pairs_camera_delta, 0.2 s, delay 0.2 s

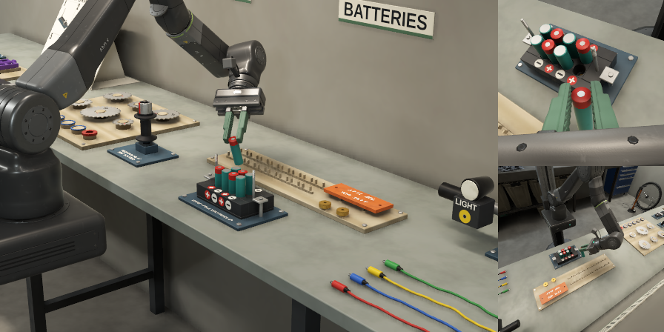R -36 -66 1875, -15 86 -49, -95 1 30, 20. Camera 693, 1 -94 -34

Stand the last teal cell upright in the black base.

position x=-6 y=+21 z=-60 rotation rx=-18.6 ry=-11.0 rz=+7.0 grip=-11
